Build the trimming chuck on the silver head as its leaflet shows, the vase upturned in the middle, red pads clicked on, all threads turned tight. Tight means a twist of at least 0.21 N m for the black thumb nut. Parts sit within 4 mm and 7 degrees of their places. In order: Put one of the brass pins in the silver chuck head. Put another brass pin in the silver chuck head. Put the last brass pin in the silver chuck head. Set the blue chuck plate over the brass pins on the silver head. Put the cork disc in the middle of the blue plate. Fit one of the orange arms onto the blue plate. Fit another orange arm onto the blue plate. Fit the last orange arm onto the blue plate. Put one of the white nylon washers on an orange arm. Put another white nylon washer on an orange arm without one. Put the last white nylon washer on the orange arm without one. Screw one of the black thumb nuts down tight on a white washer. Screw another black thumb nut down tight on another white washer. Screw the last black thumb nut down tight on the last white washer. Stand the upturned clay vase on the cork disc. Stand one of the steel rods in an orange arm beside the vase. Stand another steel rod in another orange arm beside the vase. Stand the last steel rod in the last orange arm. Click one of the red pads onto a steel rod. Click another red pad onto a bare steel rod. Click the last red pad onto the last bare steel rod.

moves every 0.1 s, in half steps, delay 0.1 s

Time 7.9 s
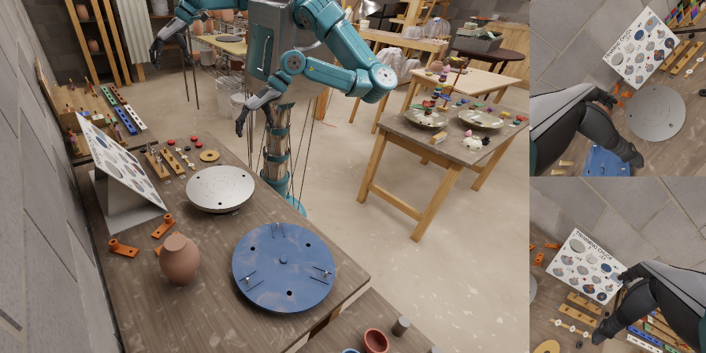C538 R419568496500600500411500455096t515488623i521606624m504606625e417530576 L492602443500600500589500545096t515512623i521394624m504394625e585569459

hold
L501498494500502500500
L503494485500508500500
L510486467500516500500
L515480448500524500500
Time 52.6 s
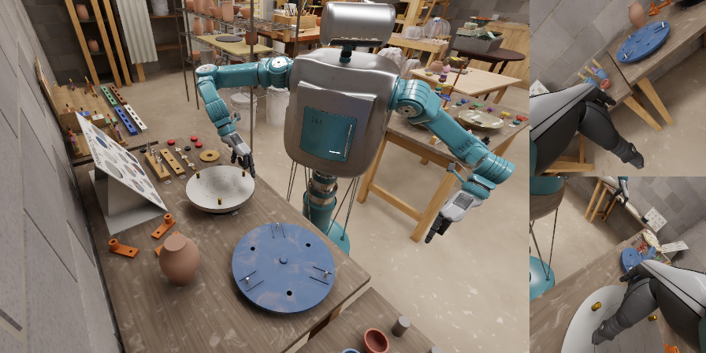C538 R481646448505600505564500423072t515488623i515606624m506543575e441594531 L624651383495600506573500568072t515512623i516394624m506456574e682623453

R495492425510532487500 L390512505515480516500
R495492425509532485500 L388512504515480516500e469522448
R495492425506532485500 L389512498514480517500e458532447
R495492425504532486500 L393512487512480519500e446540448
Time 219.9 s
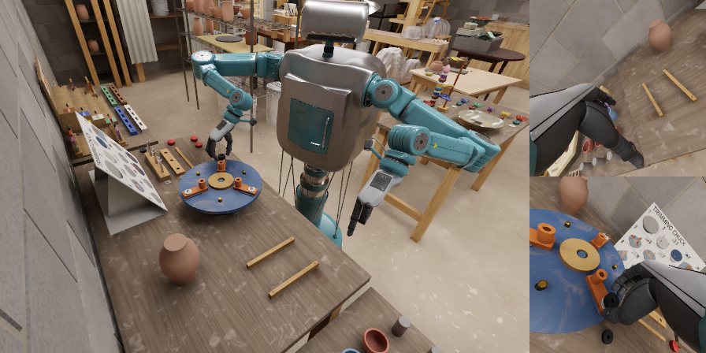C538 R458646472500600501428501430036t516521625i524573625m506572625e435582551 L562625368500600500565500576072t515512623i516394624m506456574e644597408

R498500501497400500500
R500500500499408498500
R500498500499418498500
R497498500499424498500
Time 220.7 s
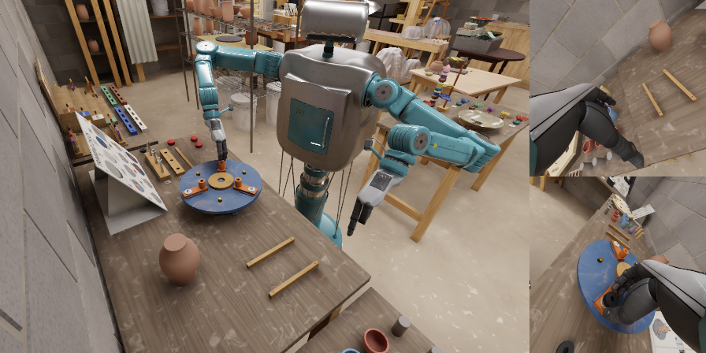C538 R458646472500600500542500409035t515522625i524572625m506571625e436579560 L561625368500600500565500576072t515512623i516394624m506456574e644597408

R502502499500406500500m501501501
R502498499499400498500
R502498499500396500500
R502500499500394500500
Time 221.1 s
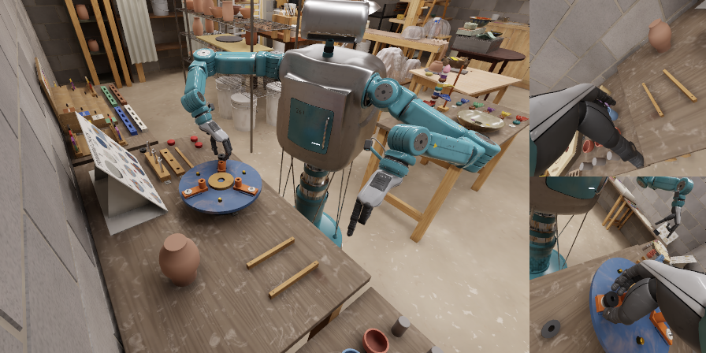C538 R458646472500600500590500456035t515522625i524572625m507572626e435584546 L561625368500600500565500576072t515512623i516394624m506456574e644597408

R500500500500394500500e509502401
R500502500501396502500
R500500500500398503500e519490411
R500500500500412503500
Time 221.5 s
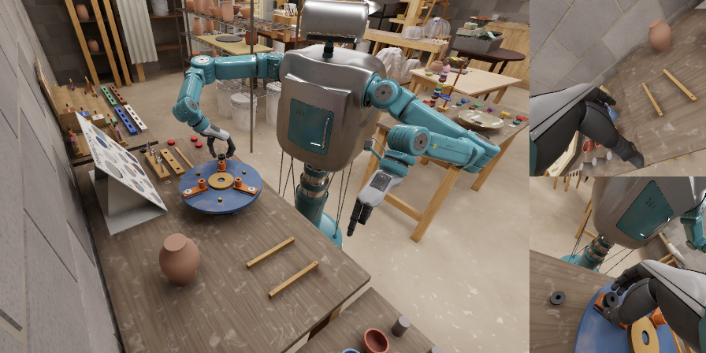C538 R458646471501600500595499530035t515522625i524572625m507572626e438584527 L561625368500600500565500576072t515512623i516394624m506456574e644597408

R498498501500432503500e516488449
R498500501501462502500
R497500500501486502500
hold
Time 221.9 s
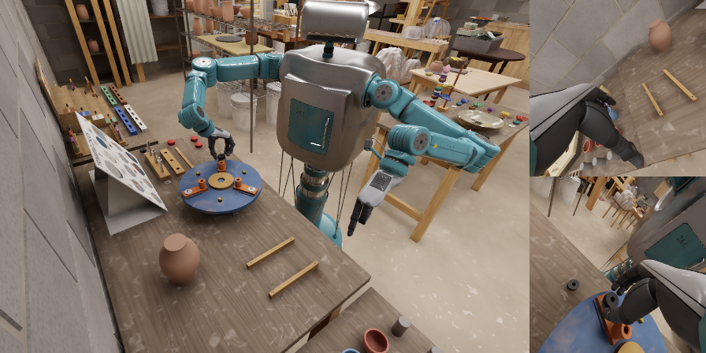C538 R458646472501600500575499566035t515522625i524572625m507572626e440583520 L562625368500600500565500576072t515512623i516394624m506456574e644597408

hold
R502506503500502503500t500503500i500498500m499497500
R504512505500506503500t500506500i500495500m499494500
R502510503501518502500t500506500i500495500m500494500
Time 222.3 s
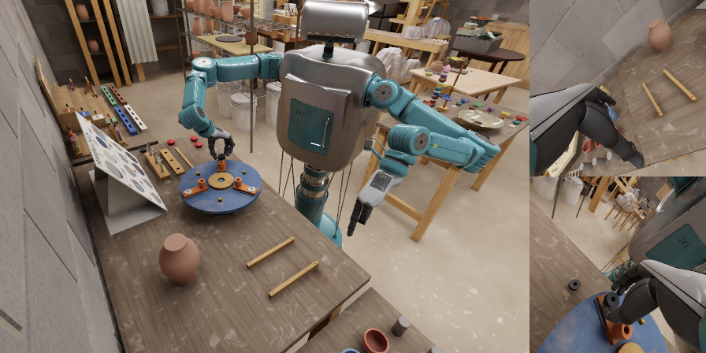C538 R458647472500600500576501565032t515523625i524571625m506570626e440583521 L562625368500600500565500576072t515512623i516394624m506456574e644597408

R501504502500532500500t500506500i500495500m500494500
R501500502500554500500t500500499i500495500m500494500
R501500502500576500500i500495500m500499499e483498559
R498500501499594498500i500494500
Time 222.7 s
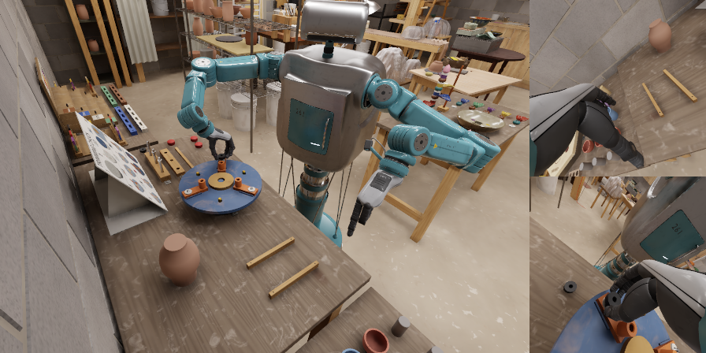C538 R459647472499600500592501540025t514525625i524565626m506564626e437584528 L562625368500600500565500576072t515512623i516394624m506456574e644597408

R498500501497602500500t502505500i500499500m500497499
R500500500497604500500t502510499i499498499m500493499e489492595
R499500498499606498500t502514497i499495497m500491497
R497500500499606498500t501514496i499494497m499490496
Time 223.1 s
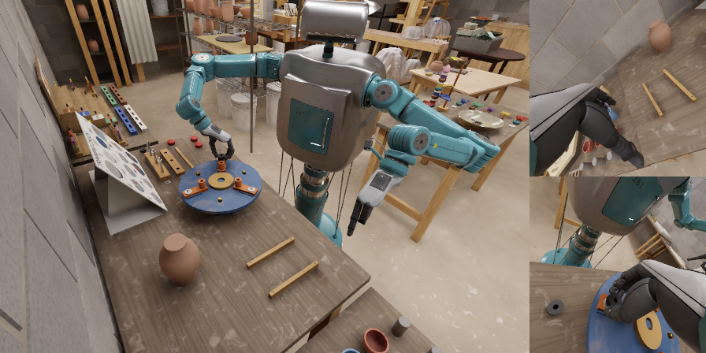C538 R459648472499600500595501469023t515526625i524563626m507565626e435582547 L562625368500600500565500576072t515512623i516394624m506456574e644597408

R497500500498604501500i499494498e505480578
R497500500498592501500t500512497e506470553
R500500500497578500500
R498500501499572498500
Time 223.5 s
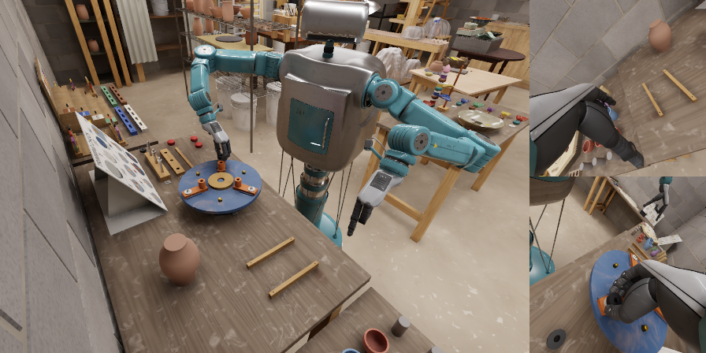C538 R459648472499600501552501415021t515527624i524562625m506565626e436578560 L562625368500600500565500576072t515512623i516394624m506456574e644597408

R498500501499570498500e505486519
R500500503500568500500
R500500503500568500500
R498502501500578500500
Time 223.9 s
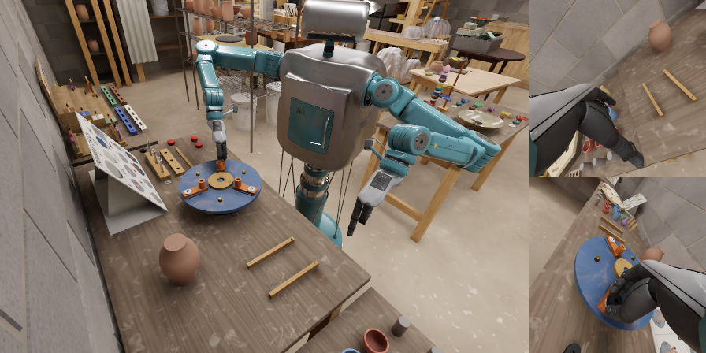C538 R459648472500600501505501400021t514528624i524562625m506566626e437577562 L562625368500600500565500576072t515512623i516394624m506456574e644596408

R498500501498588501500
R498500501500596503500e490512442
R498500501500602500500
R500500503500604500500
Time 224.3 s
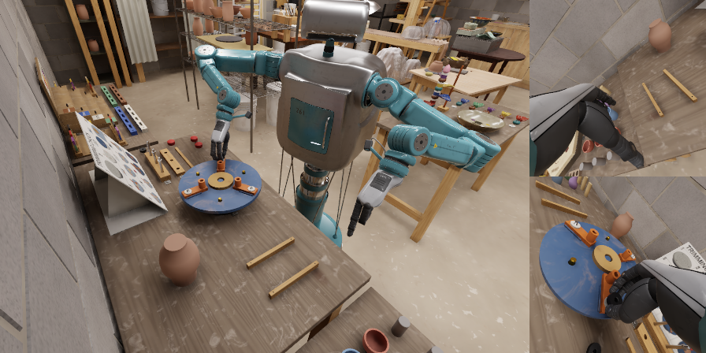C538 R458648472500600500445500417021t514528624i524563625m506566626e435581551 L562625368500600500565500576072t515512623i516394624m506456574e644597408

R501500504500606503500e505514387
R502500503501606502500
R502500503503606500500m500488495e522496389
R504500505503594500500e526474403
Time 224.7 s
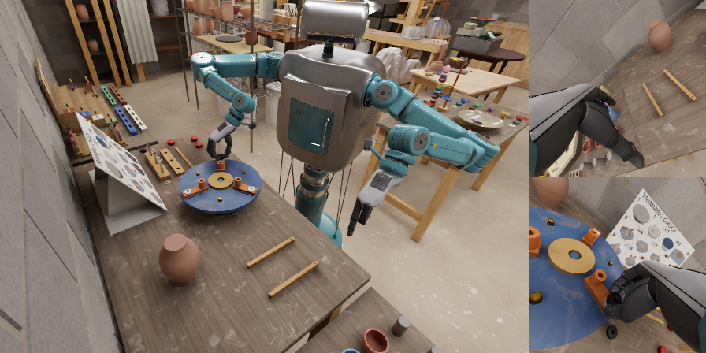C538 R458648472501600499402500478021t515528624i524563625m506566626e437583529 L561625368500600500565500576072t515512623i516394624m506456574e644597408

R504498505502574503500e523468429
R505498503501548502500e517478456
Rt498511497
hold
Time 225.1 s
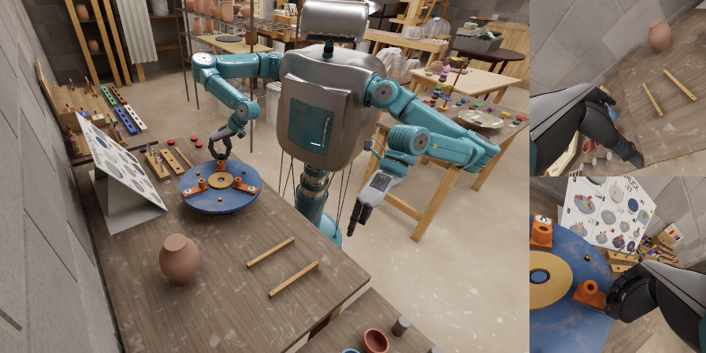C538 R458648472499600499403500524021t516528624i525563625m506566626e440578520 L561625368500600500565500576072t515512623i516394624m506456574e644597408

hold
R501500502500500500500
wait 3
R500500500500500500500
hold
Rt497512497i499496499
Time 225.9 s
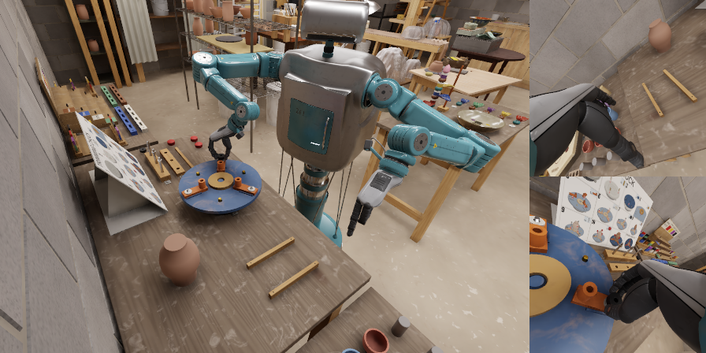C538 R458648472499600499403500525021t515527624i524562625m506565626e440578520 L561625368500600500565500576072t515512623i516394624m506456574e644597408

hold
R500500500
hold
hold
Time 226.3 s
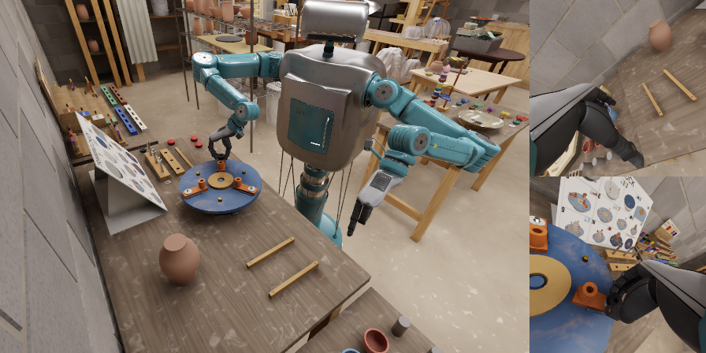C538 R458648471499600499403500525022t514527624i524562625m506565626e440578520 L561625368500600500565500576072t515512623i516394624m506456574e644597408

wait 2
R505498503502498499500t499506498i499498499m500494498
R507498505503492500500t501500500i500500501m500499500e503484495
R507494505503480500500t500499500i500501500m500501500e501468502
R504490505502466499500t499498500m500501499e495468519
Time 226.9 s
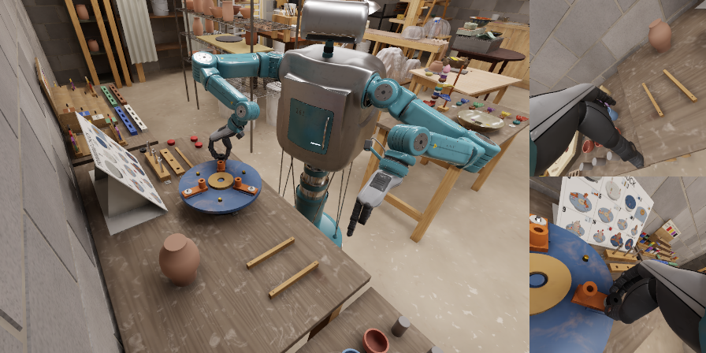C538 R458648472499600500402499521024t516526624i525564626m506566626e441575519 L561625368500600500565500576072t515512623i516394624m506456574e644597408

R500490503500444500500t499497500i500501499m500501499e488476540
R501494502500422500500t499497500i499501499m500502499e481488563
R502498499500406500500t500496500i499505499m500505500
R500500500500400500500t500498500i499506500m500504500
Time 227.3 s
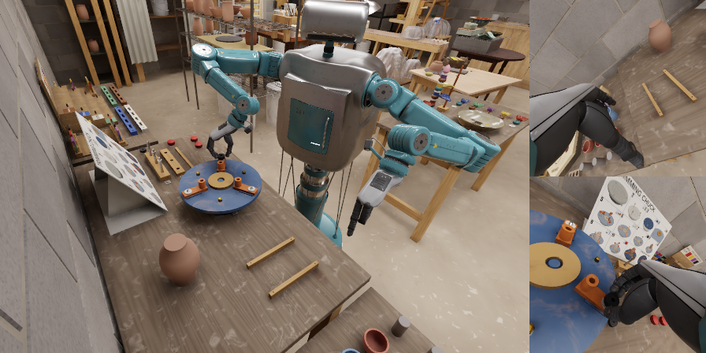C538 R458646472500600500403500476030t514524624i524568625m506569625e437572532 L561625368500600500565500576072t515512623i516394624m506456574e644597408

R498500501500396500500t501499500m500502500e487490612
R501500502502396499500i500501500
R500500500500396497500
R498500501499398498500i500499500
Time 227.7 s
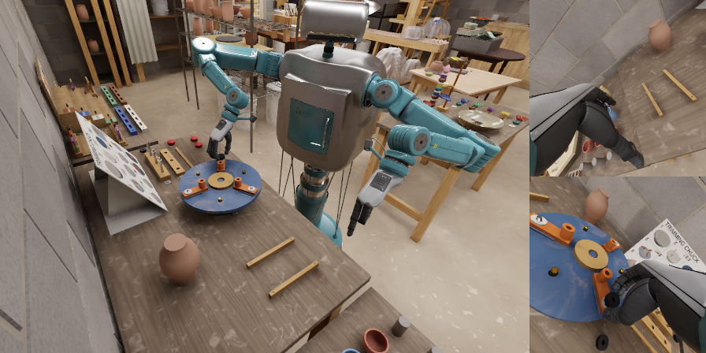C538 R459646472499600501446501416035t515522624i524572625m506572625e436571553 L561625368500600500565500576072t515512623i516394624m506456574e644597408

R498498501499414498500
R499498498499430498500e507468512 Le500498500
R499500498499438498500
R496498498500442500500e504468486
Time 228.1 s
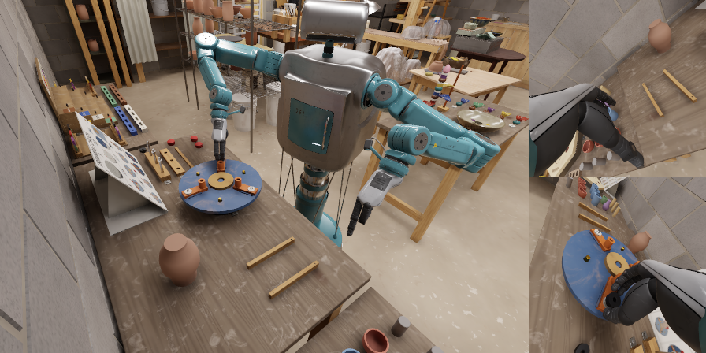C538 R459646472499600501503501400035t515522624i524571625m506572625e437565558 L561625368500600500565500576072t515512623i516394624m506456574e644597408

R496498498500446500500e500496490
R500500497500448500500e493530498
R502502499500448500500e492552503
R501504502502438499500e491560495
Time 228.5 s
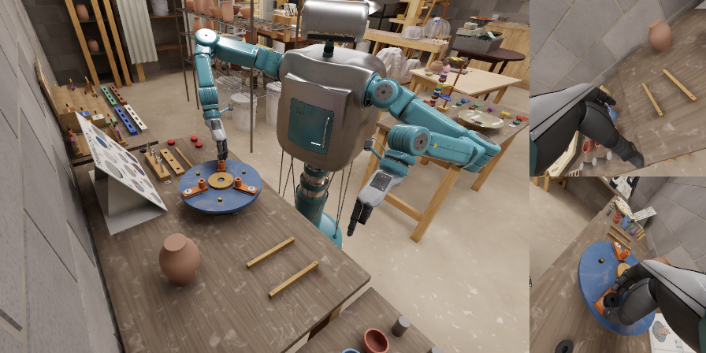C538 R458646472499600500541500409034t515522624i524571625m506570625e437570558 L561625368500600500565500576072t515512623i516394624m506456574e644597408

R501502502502420499500e491560469
R501500502500404500500
R502500499500396500500
R500500497500396500500
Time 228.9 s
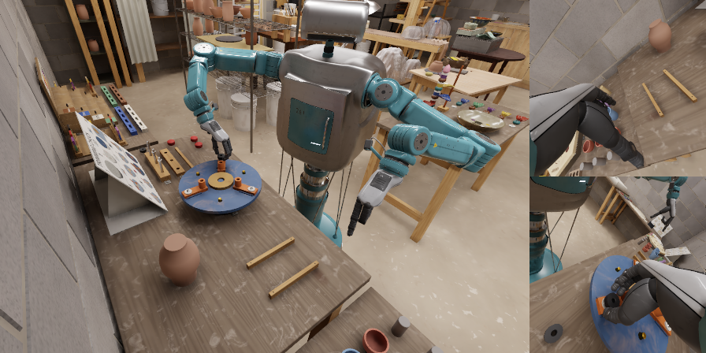C538 R458646472499600500585500448034t515522624i524571625m506572625e435579548 L561625368500600500565500576072t515512623i516394624m506456574e644597408

R502500499500396500500e507506405
R500500500501396502500
R500500500501394502500
R498502501501404502500e521496420
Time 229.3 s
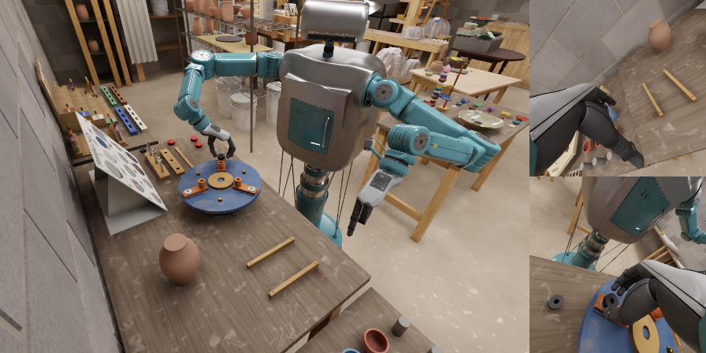C538 R459646472500600499598500521034t515522624i524571625m506572625e437581529 L561625368500600500565500576072t515512623i516394624m506456574e644596408

R497500500502422503500e521482436
R497498500501446504500
R500500500500474503500
hold
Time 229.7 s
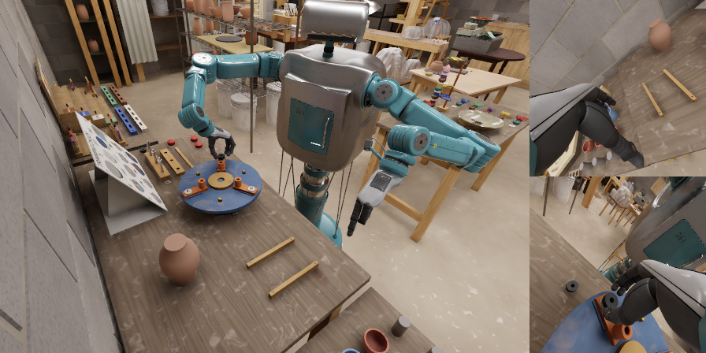C538 R458646472500600500576500565034t515522624i524571625m506572625e440579520 L562625368500600500565500576072t515512623i516394624m506456574e644597408

hold
hold
R498506501501502502500t500505500i500496500m500495500
R498510501502506499500
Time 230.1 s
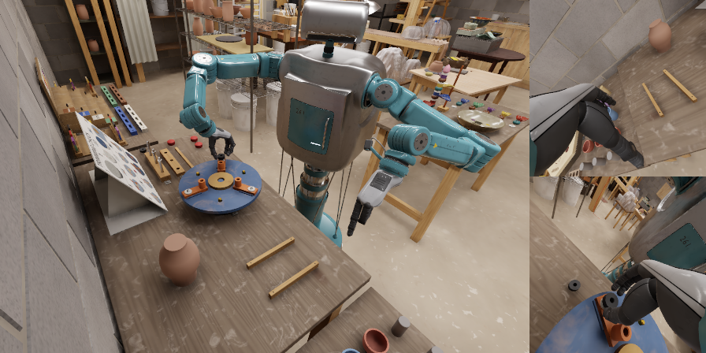C538 R458647472499600500576501565033t515523624i524571625m506571625e440579520 L562625368500600500565500576072t515512623i516394624m506456574e644597408

R498510501502518499500i500496500m500495500
R501504502500532500500t500499500i500496500m500495500
R501500502500554500500t500498500i500496500m500495500e487496538
R500500503500576500500i500496500m500495500
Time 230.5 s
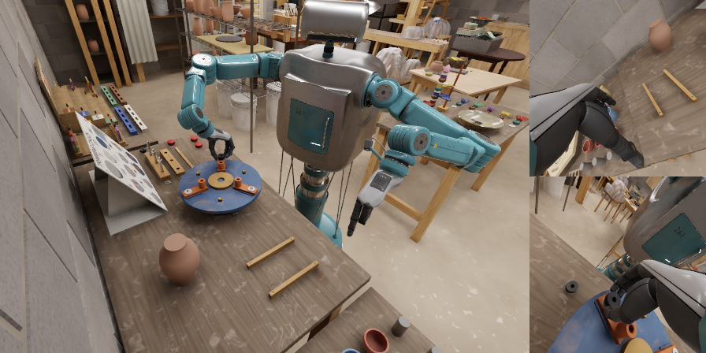C538 R458648472500600501589500546026t515523624i524565625m506564625e439580524 L562625368500600500565500576072t515512623i516394624m506456574e644597408

R498500501500592500500i500496500m500499500
R500500500498602501500i500495500e482496588
R497500500498606501500i500495500
R497500500498606501500t501505500i500499500m500496499e494486596
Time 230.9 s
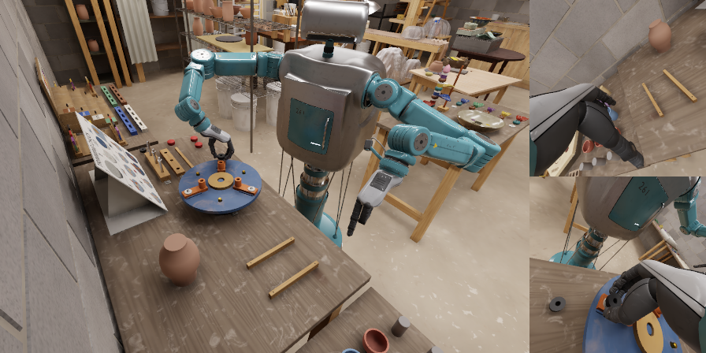C538 R459648473499600501597501477025t515523624i524561626m507565626e435579541 L562625368500600500565500576072t515512623i516394624m506456574e644597408

R497500500497606500500t501510499i499498499m500494498
R497498500497602500500t501514497i499497498m499492497e505474578
R497500500497588500500i499495498m499491496
R497500500498574501500m499490496
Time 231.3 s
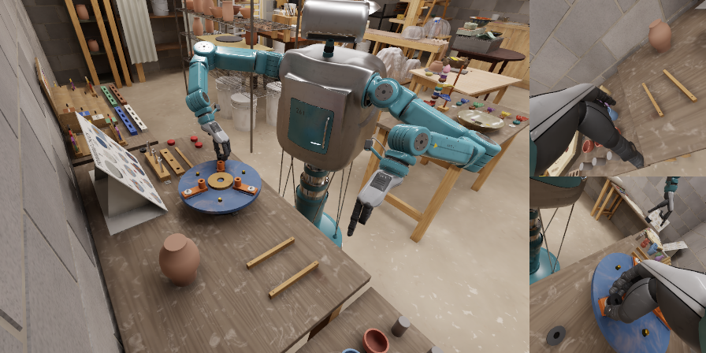C538 R458648473499600501558501419021t515527624i524561625m506565626e436575556 L562625368500600500565500576072t515512623i516394624m506456574e645596408

R498498501500566500500t501509497m500489496
R500498503500564500500e504502522
R500500503500564500500t500509498e501528527
R497500502498566501500m499490496
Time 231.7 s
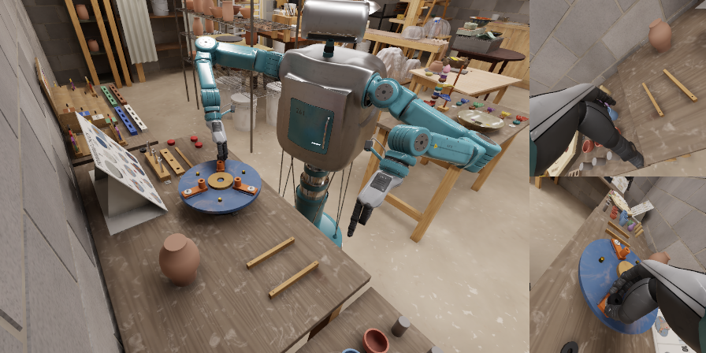C538 R459648472500600501515501401021t514527624i524560625m507566626e437575561 L562625368500600501565500576072t515512623i516394624m506456574e644597408

R497500502500572503500
R497500502501582502500
R497500502501592502500t502508498m499487495
R497500502501600502500
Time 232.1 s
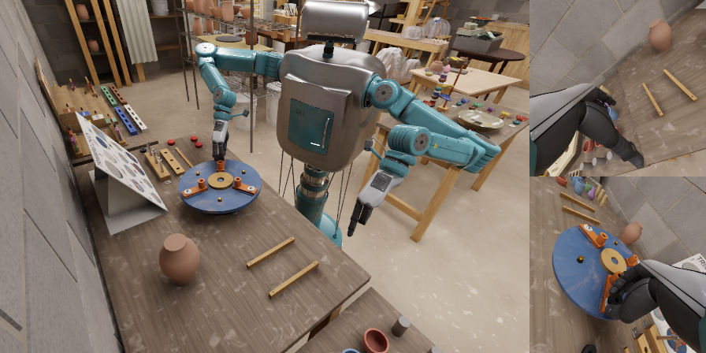C538 R459648472500600501459501409021t515528624i524561625m506567627e436579557 L562625368500600500565500576072t515512623i516394624m506456574e644597408

R498500504500604503500
R499500506500606503500e501514395
R499500506501606502500
R501500507503606500500t498508498i498493498e519508391
